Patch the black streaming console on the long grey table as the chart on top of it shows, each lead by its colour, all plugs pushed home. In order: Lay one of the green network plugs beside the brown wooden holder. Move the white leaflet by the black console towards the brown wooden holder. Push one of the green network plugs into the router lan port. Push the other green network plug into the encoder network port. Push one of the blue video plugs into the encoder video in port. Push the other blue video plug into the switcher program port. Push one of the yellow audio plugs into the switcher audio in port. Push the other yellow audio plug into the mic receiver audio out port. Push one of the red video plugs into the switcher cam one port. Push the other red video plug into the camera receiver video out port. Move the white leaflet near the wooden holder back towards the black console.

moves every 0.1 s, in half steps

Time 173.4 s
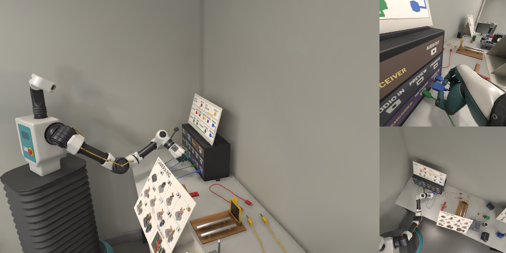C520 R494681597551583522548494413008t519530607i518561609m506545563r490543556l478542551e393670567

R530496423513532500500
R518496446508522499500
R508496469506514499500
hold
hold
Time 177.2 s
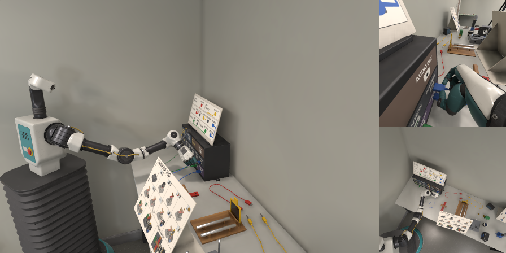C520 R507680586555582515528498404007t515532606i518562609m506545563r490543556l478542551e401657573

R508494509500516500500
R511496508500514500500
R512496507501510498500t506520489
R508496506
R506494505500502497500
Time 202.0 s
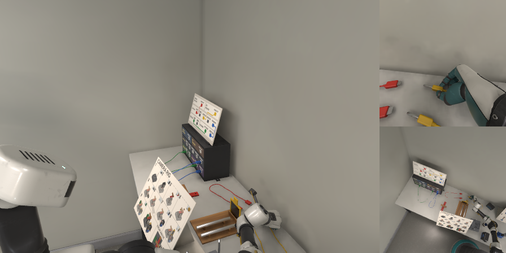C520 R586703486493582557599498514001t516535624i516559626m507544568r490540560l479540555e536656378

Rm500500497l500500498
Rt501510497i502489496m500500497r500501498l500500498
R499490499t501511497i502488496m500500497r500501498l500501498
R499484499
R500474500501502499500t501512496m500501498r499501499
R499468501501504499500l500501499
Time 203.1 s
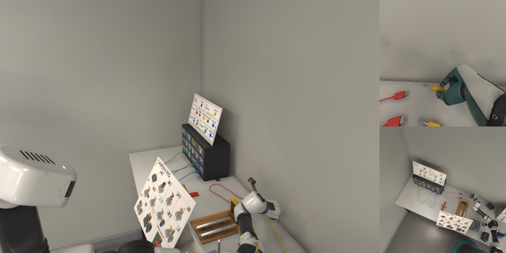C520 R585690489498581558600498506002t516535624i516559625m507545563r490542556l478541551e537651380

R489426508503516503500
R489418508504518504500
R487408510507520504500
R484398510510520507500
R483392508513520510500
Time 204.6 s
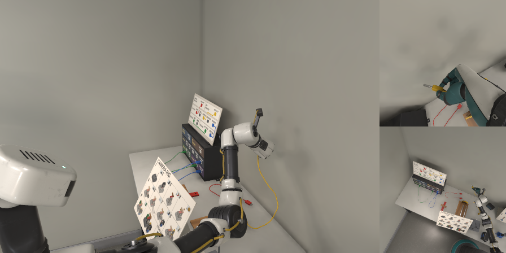C520 R574609498499545589589541480002t516535625i516559625m507545563r490543556l478541551e525633407

R489372506544498516500t502517494i503483493
R490372504544496516500t502520492i503480492
R490372501545496514500t502522491i503478491
R492370497548496514500t503525489i505476489
R493372493548496514500t503525489i502474487
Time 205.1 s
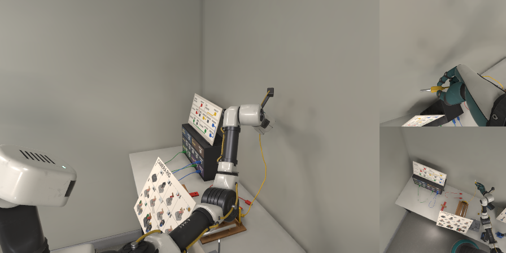C520 R572575500493507600582557502000t514537624i524558626m507545563r490543556l478541551e520622413

R494370489547494513500t506524490i497474487
R493372484547494513500t508525490i504475488
R493372479547494513500
R493374476547494513500
R494374472547494513500t504523491i504478491
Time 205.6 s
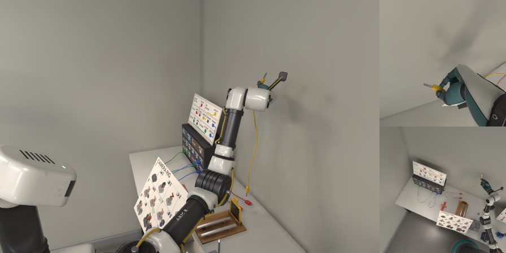C520 R571542496489465593574560531001t518536624i516558625m507545563r490543556l478541551e515608417

R493384467545494511500t503524490i504477490
R493392465541496510500t503526489i505476489
R493402465538496510500t502525489i505475488
R494410463535496507500t501518493i503482492
R496424465531496506500t501520492i504480491
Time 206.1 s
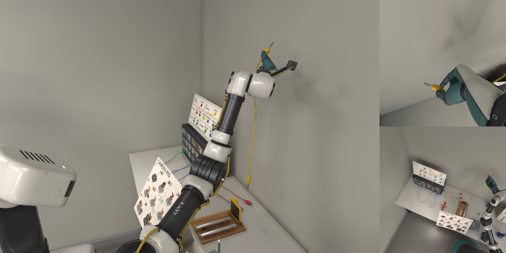C520 R570516489490437577568552552001t518536624i516558625m507545563r490543556l478541551e511596417

R497432466527496507500t500513495i502487495
R496440467523496506500t500511496i501489496
R494450469520498506500i500488496
R497460472516498504500
R497466477514498503500t499512496
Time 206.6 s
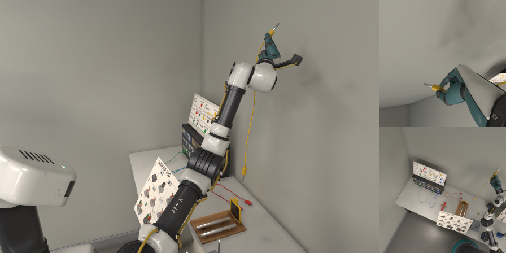C520 R569500480491421561563543565002t518535624i516559625m507545563r490543556l478541551e509590416

R499474482510500501500
R497482489507500501500
R497490492
hold
hold
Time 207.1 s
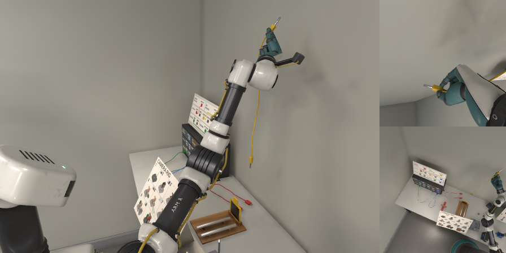C520 R569497478492418556562540567001t516536624i516560625m507545563r490543556l478541551e509589415

hold
hold
hold
hold
hold
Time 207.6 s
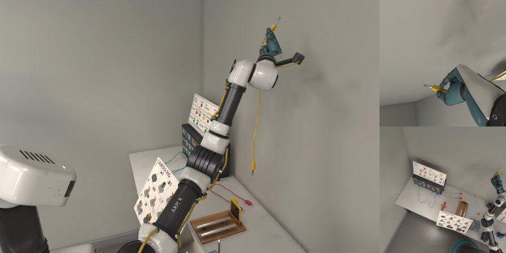C520 R569497478492418556562540567001t516536624i516560625m507545563r490543556l478541551e509589415

hold
hold
hold
hold
hold
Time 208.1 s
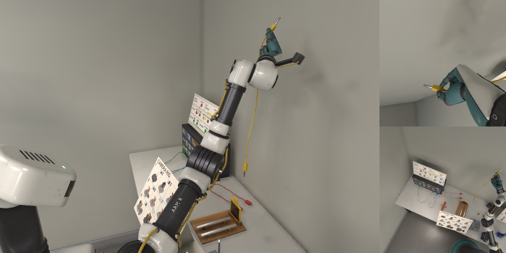C520 R570497478492418556562540567001t516536624i516560625m507545563r490543556l478541551e509589415

B502502499
B506504497
R493496496 B509506495
B512507493
B514509492
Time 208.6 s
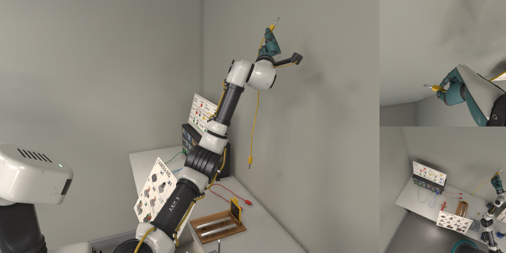C520 R569497478493418556563540567001t516536624i516560625m507545563r490543556l478541551e507589417

B517512490
B520514488
B523515487
B526517486
B528519484
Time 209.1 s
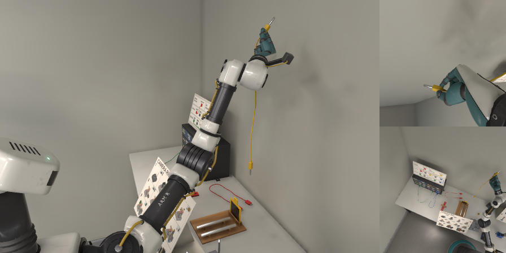C520 R565497480495418556566540564001t516536624i516560625m507545563r490543556l478541551e500589422

B531520482
B533522481
B536524480
B538525478
B541526477
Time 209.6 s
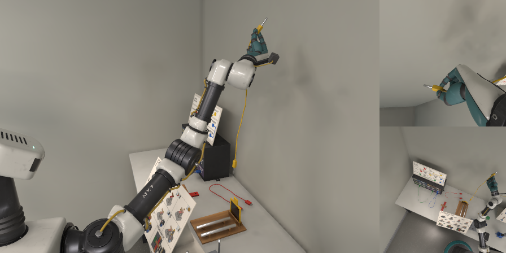C520 R559497483499418557570540559001t516536624i516560625m507545563r490543556l478541551e491589430

B543528476
B545529475
B547530473
B548531472
B550532472
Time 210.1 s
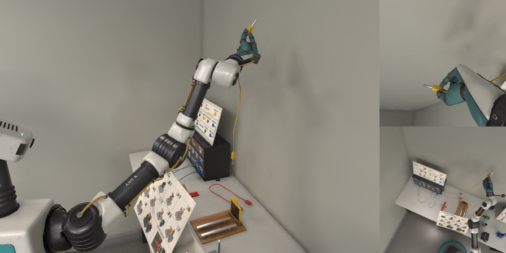C520 R551497489504418557576540552001t516536624i516560625m507545563r490543556l478541551e479589442

B552533471
B553534470
B554535469
B555535469
B556536468
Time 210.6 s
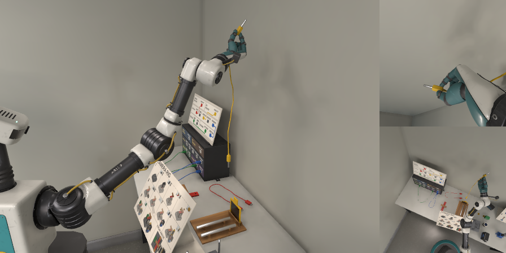C520 R543497496510418556581540544001t516536624i516560625m507545563r490543555l478541551e466589457

B557537468
B557537468
B557537468
B558537467
B558537467
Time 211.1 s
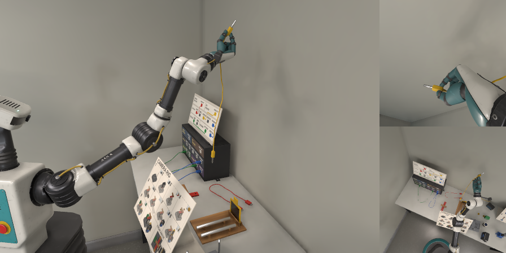C520 R536497505517418554585540534001t516536624i516560625m507545563r490543556l478541551e454589475

B559537467
B558537468
B559537467
B557536467
B556536468
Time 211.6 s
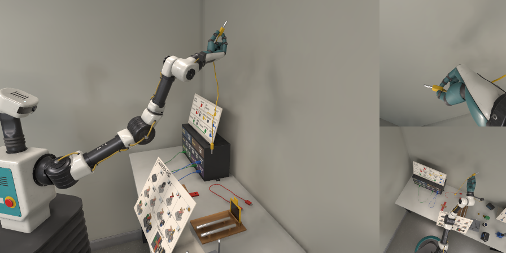C520 R529497515523418552589540523001t516536624i516560625m507545563r490543556l478541551e445589494

B556536469
B555535469
B553534470
B552534471
B550533472
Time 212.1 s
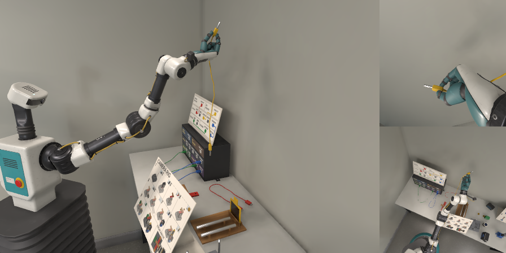C520 R524497525529418549591540514001t516536624i516560625m507545563r490543556l478541551e438589513

B549532472
B548530473
B546529474
B544528475
B541527476
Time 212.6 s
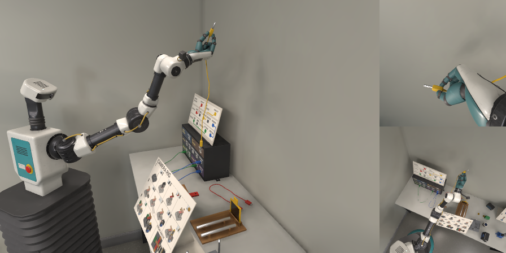C520 R521497534533418546592540505001t516536624i516560625m507545563r490543556l478541551e434589530

B540526477
B537524479
B535523480
B532521482
B529519483
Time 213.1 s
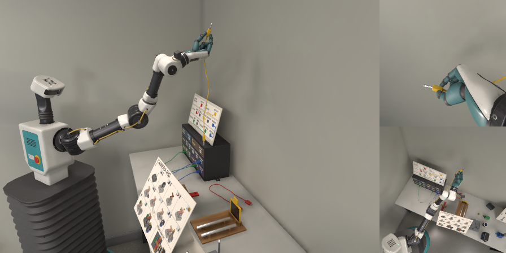C520 R518497540537418543592540498001t516536624i516560625m507545563r490543555l478541551e432589544

B527518485
B524516486
B521514488
B519512489
B516511491
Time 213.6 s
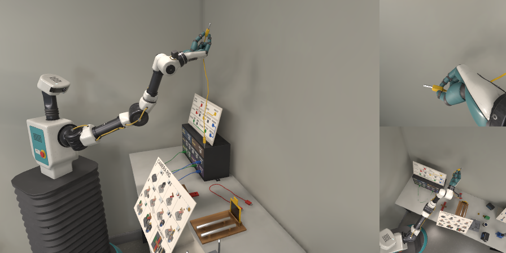C520 R517497544539418541592540494001t516536624i516560625m507545563r490543555l478541551e431589552

B513509493
B510507495
B507504496
B503502497
hold
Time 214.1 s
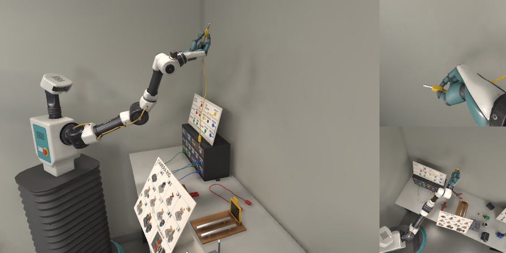C520 R517497546540418541591540492001t516536624i516560625m507545563r490543556l478541551e431589556

hold
hold
hold
hold
hold
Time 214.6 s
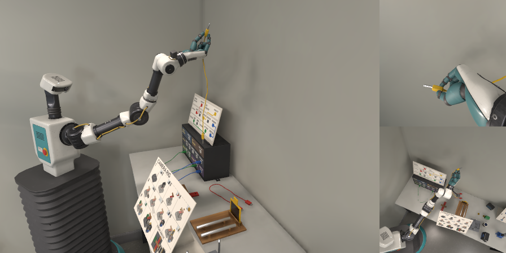C520 R517497546540418541591540492001t516536624i516560625m507545563r490543556l478541551e431589556

hold
hold
hold
hold
hold
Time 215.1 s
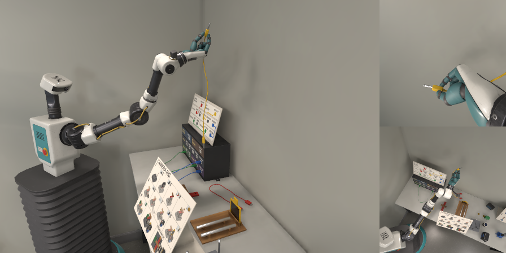C520 R517497546540418541591540492001t516536624i516560625m507545563r490543555l478541551e431589556

hold
hold
hold
E510503
E535511
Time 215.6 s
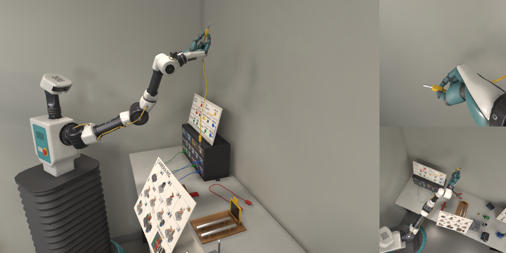C520 R517497546540418541591540492001t516536624i516560625m507545563r490543555l478541551e431589556

E565521
E585528
E583528
E559520
hold
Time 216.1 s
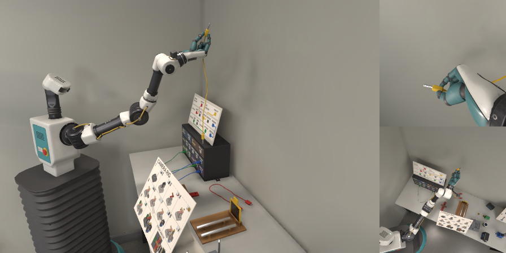C520 R517497546540418541591540492001t516536624i516560625m507545563r490543556l478541551e431589556

hold
hold
hold
hold
hold
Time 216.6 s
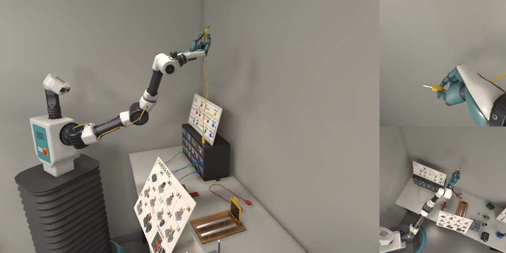C520 R517497546540418541591540492001t516536624i516560625m507545563r490543556l478541551e431589556

hold
hold
hold
hold
hold
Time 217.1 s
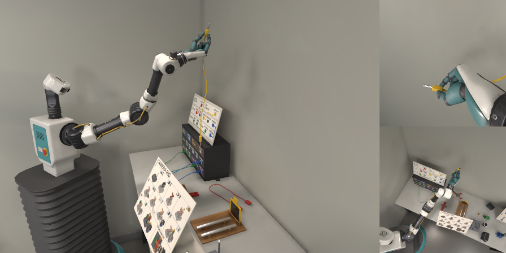C520 R517497546540418541591540492001t516536624i516560625m507545563r490543556l478541551e431589556

hold
hold
hold
hold
R494496505500498500500
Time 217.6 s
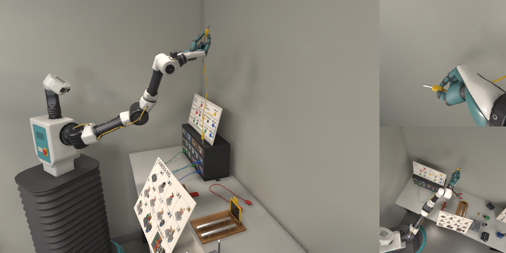C520 R517497546540418541591540492001t516536624i516560625m507545563r490543555l478541551e431589556

R492494512
R491492523502494501500
R491492531502492499500
R491490539502490499500
R489490545502488501500
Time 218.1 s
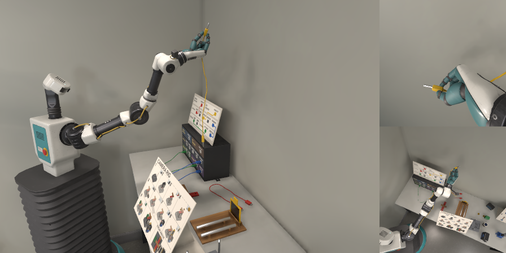C520 R516496552537417542592540497001t516536624i516560625m507545563r490543555l478541551e430589558

R486488556502484501500
R483488566502482501500
R480488575504478501500
R478488583504476501500
R471486592504474501500
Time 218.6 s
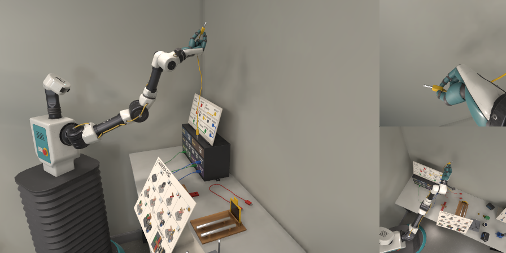C520 R513494568531416545591540512001t516536624i516560625m507545563r490543556l478541551e429588564

R467486599504472501500
R461486607504470501500
R457488613503468503500
R452490617503466503500
R447490620503464505500
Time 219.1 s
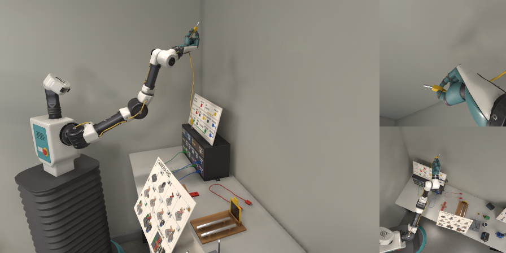C520 R503491598520415549582542539001t516536624i516560625m507545563r490543555l478541551e425587575

R441492618503464505500
R436492615503464505500
R432496614503464505500
R429496610500466506500t500513496i502486495
R425498609500464506500t500512497i502488496
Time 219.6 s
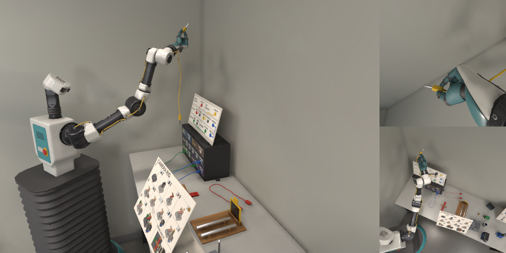C520 R488491628509415551564544563001t516536624i516559625m507545563r490543555l478541551e419587585

R419498608500464506500
R416502603498464506500t501513495i502486495
R413504600498464508500t501512496i502487496
R411504593498466508500t501514495i502486495
R409506590498466508500t501512496i502487496
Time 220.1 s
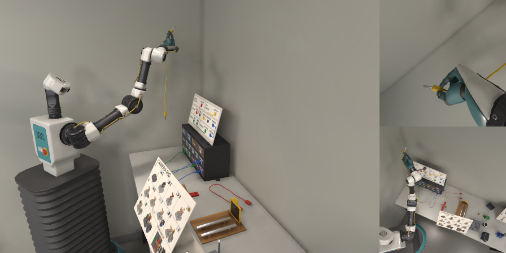C520 R467492655498415553538548579001t515536624i516560625m507545563r490543555l478541551e412587596

R412506581498468508500
R416506574496470507500
R421506565496472505500
R426506556496474505500
R432506547496478505500
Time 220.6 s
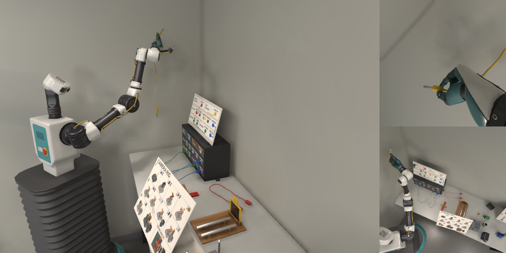C520 R446495673490416553513552584001t515536624i516560626m507545563r490543556l478541551e406588603

R436504540496480505500
R444504536497482503500
R450504529499486504500
R458502523499488502500
R466502517498490501500
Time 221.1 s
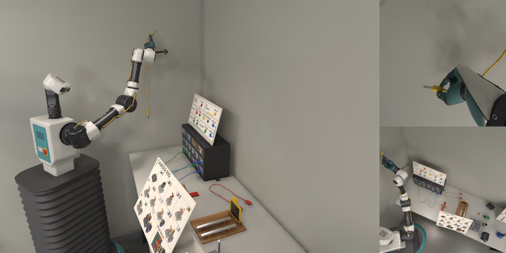C520 R433496682485416553499554584001t515536624i516560626m507545563r490543556l478541551e402589607

R476500512498492501500
R481498507
R489498503500498500500
hold
hold
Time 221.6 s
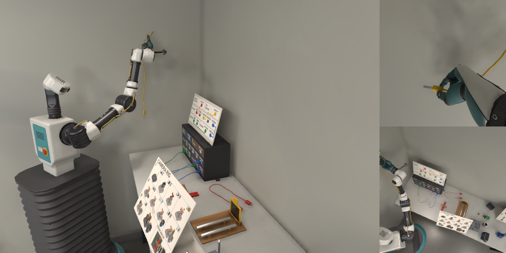C520 R430497684484417553495554584001t515536624i516560626m507545563r490543556l478541551e401589608

R496496499
hold
hold
hold
hold
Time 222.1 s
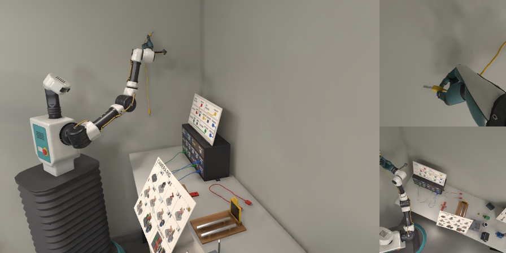C520 R430497684484417553495554584001t515536624i516560626m507545563r490543555l478541551e401588608

hold
hold
hold
R496504501498500499500
R495516503497500497500
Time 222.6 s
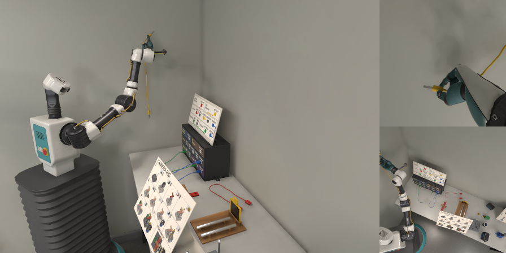C520 R430497684484417553495555584001t515536624i516560626m507545563r490543556l478541551e401589608

R498532508493502496500
R499544510490502493500
R499564512486502490500
R499578510482502489500
R499598512479502488500
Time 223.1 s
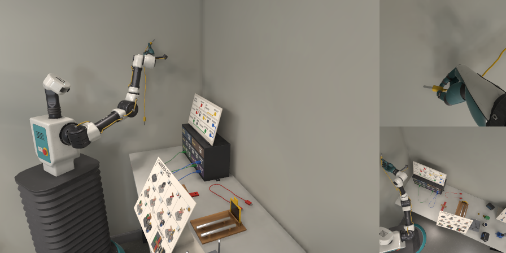C520 R431512687479424562501563577001t515536624i516560626m507545563r490543555l478541551e403599610

R497608510477502485500t502515495i503484494
R494620505476504483500t502518494i503482493
R492620498475506480500t503520493i504479492
R490614491475508478500t503523491i504477490
R487606486478510475500t503525489i504474488
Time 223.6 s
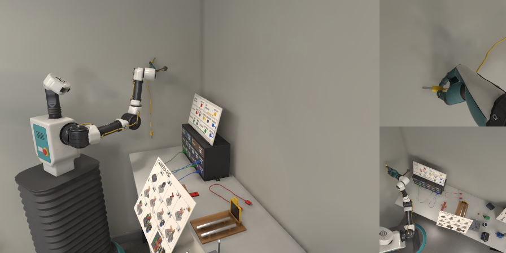C520 R430543688473443578515577562000t515537624i519559626m507545563r490543555l478541551e404620611

R487592482483512472500t504525489i502473487
R487578480485512473500t506525489
R488560478487514473500
R488546476489512472500
R489532480493510475500
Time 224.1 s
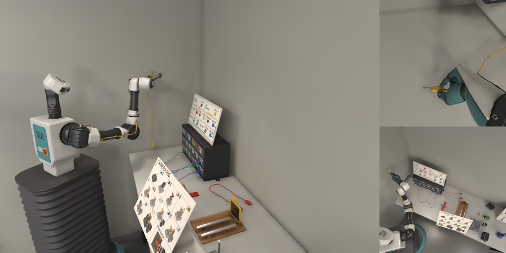C520 R428564683471461587540578549000t514537624i516559625m507545563r490543555l478541551e401636611

R490522485496508478500
R490512491499506481500
R491506495499504483500t505519493i504481493
R492504498500504485500t504512496i502488496
R490504497499504487500
